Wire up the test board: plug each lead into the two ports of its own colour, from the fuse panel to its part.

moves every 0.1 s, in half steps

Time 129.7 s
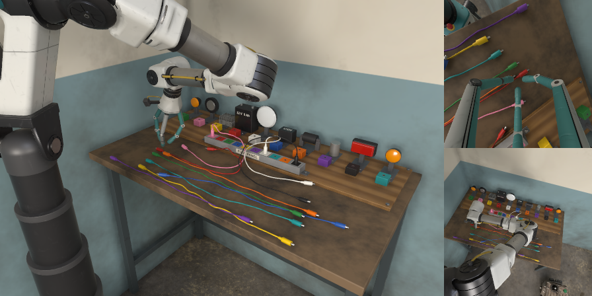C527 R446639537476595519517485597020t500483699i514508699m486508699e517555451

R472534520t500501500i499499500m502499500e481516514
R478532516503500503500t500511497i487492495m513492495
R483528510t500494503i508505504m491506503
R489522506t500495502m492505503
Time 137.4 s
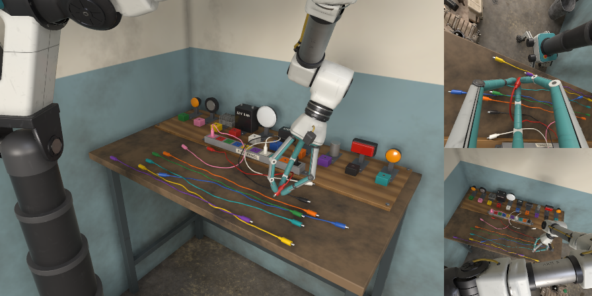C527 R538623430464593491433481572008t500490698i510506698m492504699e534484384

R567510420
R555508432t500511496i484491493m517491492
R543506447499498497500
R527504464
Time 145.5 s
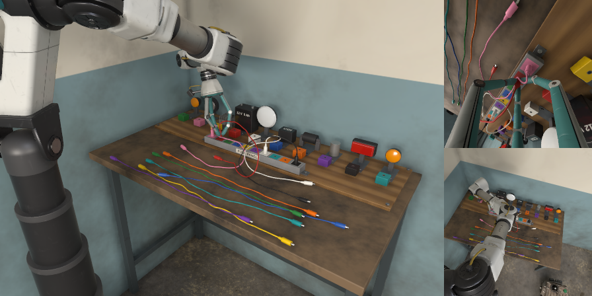C527 R498636548519594471561512578006t500491697i509506698m492503698e499547480

R503502493t500517493i477486489m525487488
R501504498t500520492i474484487m528485486
R498504499t500522491i471483485m531483484
R494506498
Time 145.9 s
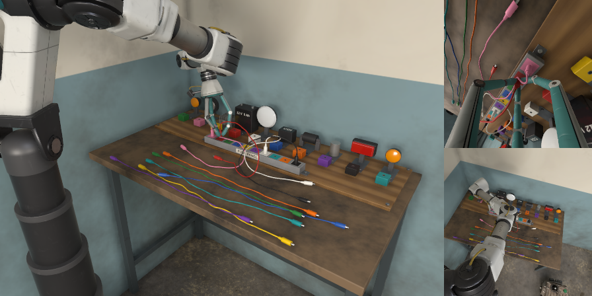C527 R498637548519594471561512578006t500491697i509506698m492503698e499548480

R496506494
R499506493
R501506494
hold
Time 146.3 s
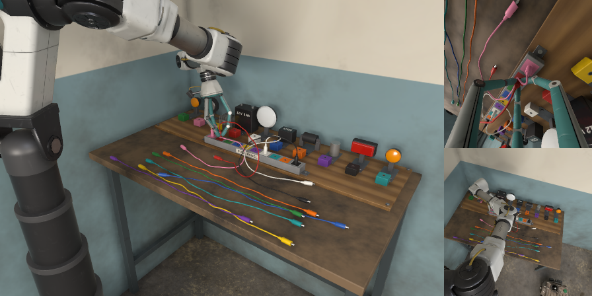C527 R498637548519594471561512578006t500491697i509506698m492503698e499548480

R500506496
R500506496
hold
hold
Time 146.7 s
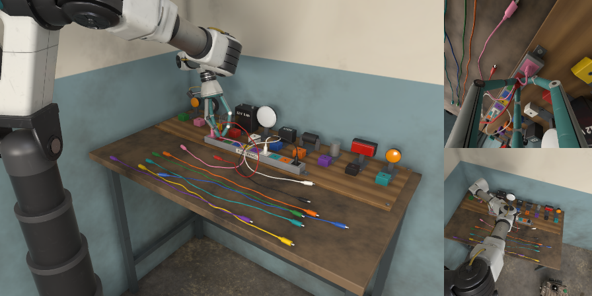C527 R498637548519594471561512578006t500491697i509506698m492503698e498548480

R502502494499500506500t500520492i473483487m529485485
R507500494501500513500t500518493i476485488m527486487
R509498495502500520500t500517494i478486490m525487489
R511498496501500522500t500516494i479487490m523488489
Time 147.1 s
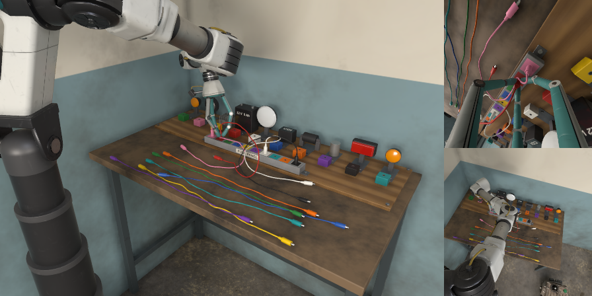C527 R498637548516594471560514578007t500491697i509506698m492503698e500548479

R506502496501500518500t500515495i480487491m522489490
R504506495t500514495i481488491
Ri481488492m521489491
hold
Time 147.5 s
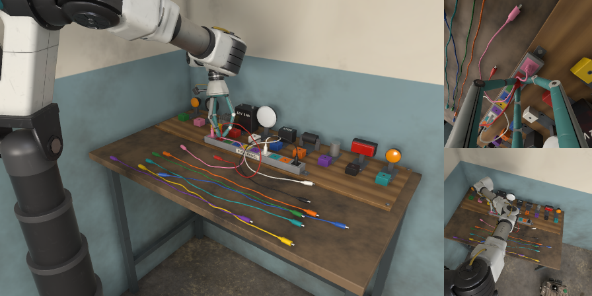C527 R499637548507596472559519579007t500490698i509506698m492503699e501547478

Rt500514495i482489492m520490491
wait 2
R497502497t500512496i484490493m518491492
R494498498t500505498i492495497m509497496
R494496499t500497501i501500501m499502500
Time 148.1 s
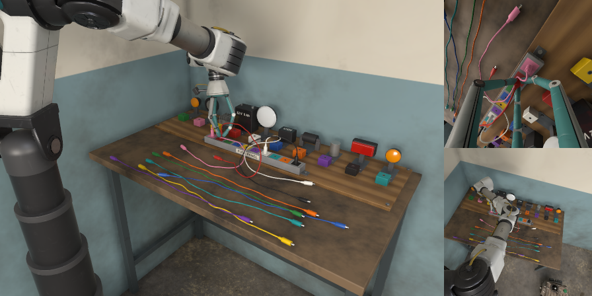C527 R499637548507596472559519579007t500490698i509506698m492503699e501547478

R494494499502500501500t500494502i504502502m495504501
R494488498510500502500t500494502i504502501m495505501e526492481
R498482495522500505500t500497501i503501501
R499474491530500506500i501500500m499501500
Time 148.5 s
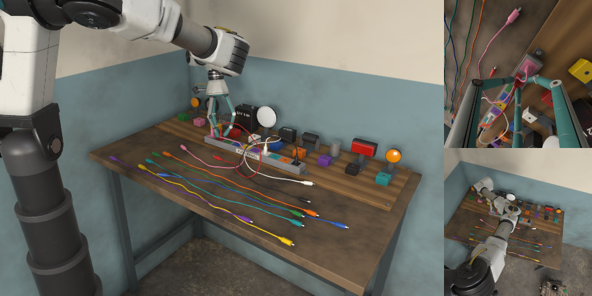C527 R498637548506597476559516579019t500484700i513508700m486508699e504547476

R501470487534500508500t500501500m501499500
R499466487535500509500i499499500
R500466489534500508500
R498474490524500506500
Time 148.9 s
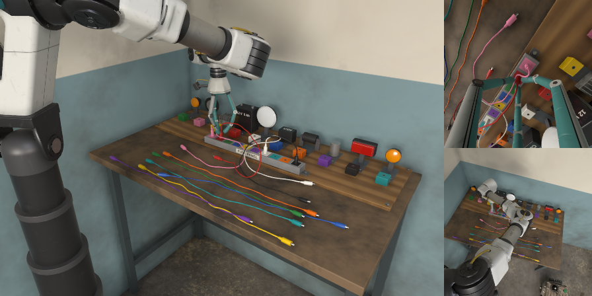C527 R498633548502600492558505581018t500485700i513508700m487508699e516546463

R498484495514500504500
R496492498
hold
hold
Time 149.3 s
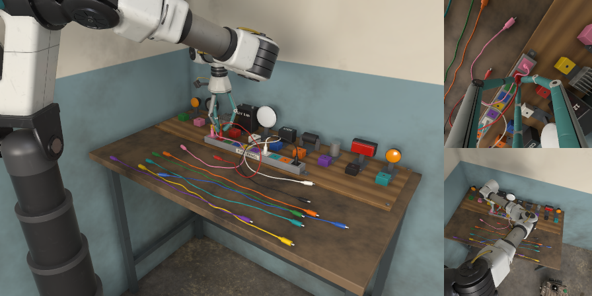C527 R498631548500600500558500581017t500485700i513507700m487507699e519545459

hold
R488496497
R481496498
hold
hold
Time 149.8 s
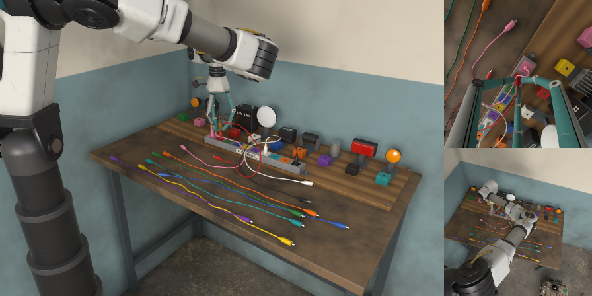C527 R497631548500600500558500581017t500485700i512507699m487508700e519546459

hold
R494498498i502500500
Rt500505500i496497500m504497500
Rm501500500
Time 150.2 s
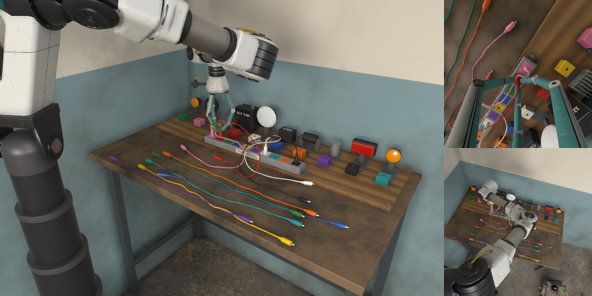C527 R496631548500600500558500581012t500488700i509506699m488507700e519546459

Rt500506500
Rt500506500i496497500m499501500
Rt500505500i496497500
Rt500506500i496497500
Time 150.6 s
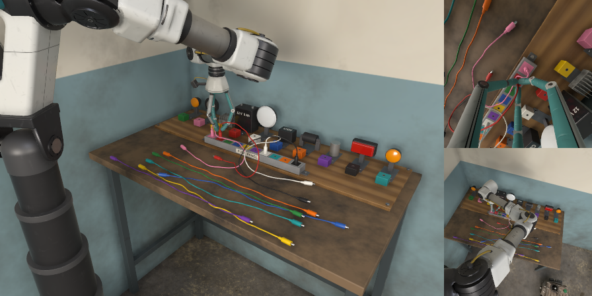C527 R496631548500600500558500581006t500494700i505504700m487508700e518546459

Rt500506500i496497500
Rt500506500i495496500
Rt500506499i494495499
Rt500506498i494495497m504497499
Rt500510496i489491494m510494497
Rt500512495i487490493m512493496
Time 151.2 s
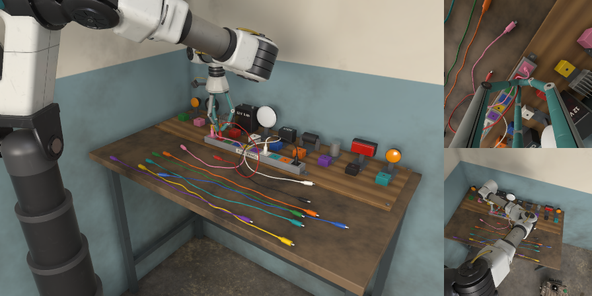C527 R496631548500600500558500581001t500498700i502505700m489507700e518546459

Rt500508497i492493496m507496498
Rt500509497i491492496m508495497
Rt500510496i490490495m510494496
Rt500510496i489490495
hold
R498498499t500510496i491491495m509494496
R503498499t500509496m509495497
R504500500i492492496m508495497
R504502500t500508497
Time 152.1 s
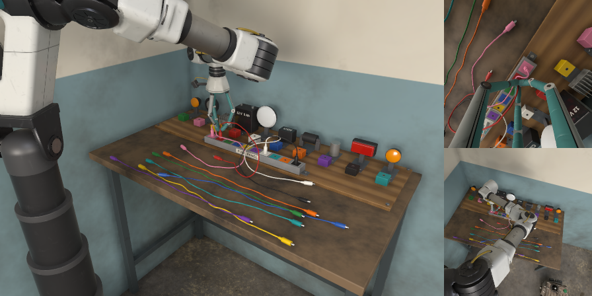C527 R497631548500600500558500581000t500498700i502505700m488507699e518546459

R503506499i493492496
R499510497
R497514497t500509497i492491496
R498518495t500510496i491491495m509495497
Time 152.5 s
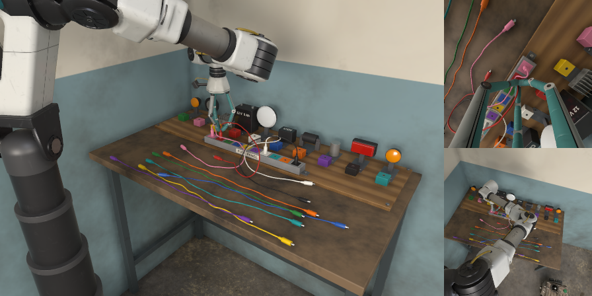C527 R497632548500600500558500581001t500498700i502504700m488506699e518546459

R498522495m510495497
R500522496
R499524493
R499528493
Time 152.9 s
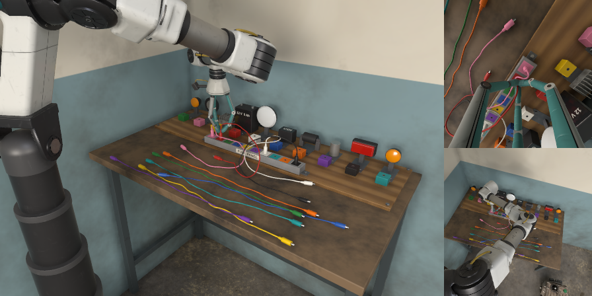C527 R497633548500600501558499581001t500498700i501505699m488507699e518547459

R501526494
hold
hold
hold
R501514494
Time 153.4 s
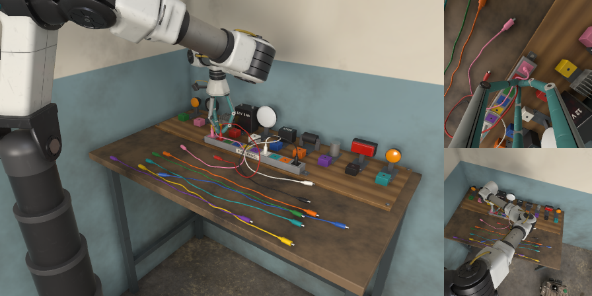C527 R497634548500600501558499581002t500497700i501505699m488507699e518547460

R500506496
R500500496
R500494496
R500492496
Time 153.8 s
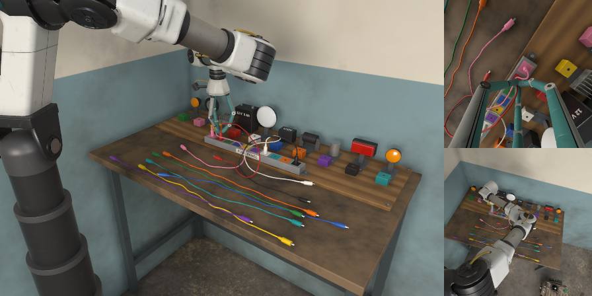C527 R497633548500600500558500581001t500497700i501504699m488507699e518547459

R500492496m509494497
hold
hold
R497494497
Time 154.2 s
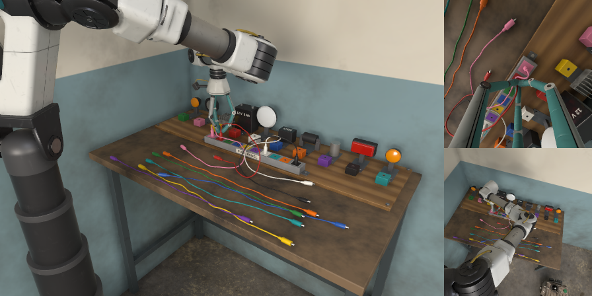C527 R497633548500600500558500581001t500498700i501504699m488507699e518547459

Rt500508497i494493497m507496498
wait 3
R498494499
hold
Ri494492497
hold
R496494498
hold
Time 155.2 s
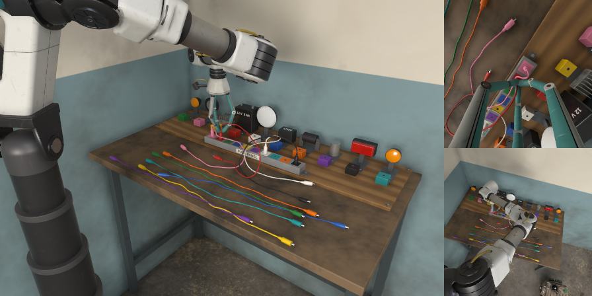C527 R497633548500600500558500581001t500498700i501504700m488507700e518546459

hold
R496496498t500506498i496494498m506496498
Rt500496499i504498499m502499499
R496494498t500486499i513503499m497501499
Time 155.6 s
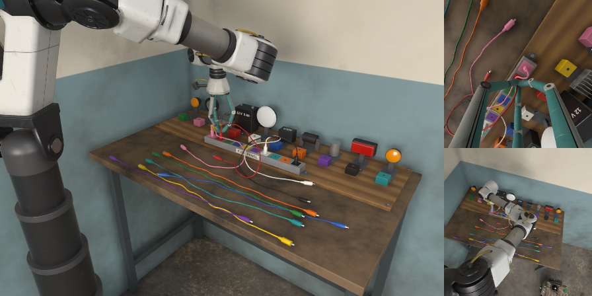C527 R497633548500600500558500581001t500498700i501505700m488507700e518546459

R496488498t500484500i516506500m496503500
R494464498t500488500m495503500
R489438495i510504501
R472410488503496503500i507502501m499500500e524466491
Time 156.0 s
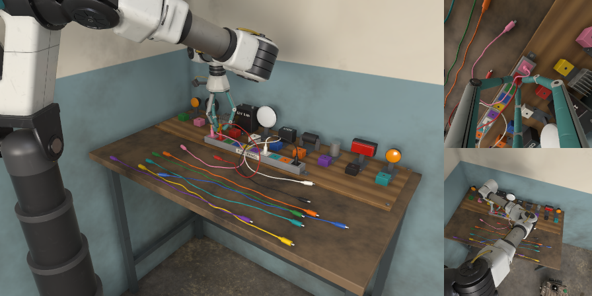C527 R497630548500600500558500581024t500481700i514509699m484510699e519545459

R453400473505490504500i505502501e530462480
R425410457509480508500i499500500
R403432443513472510500
R384462435516466513500
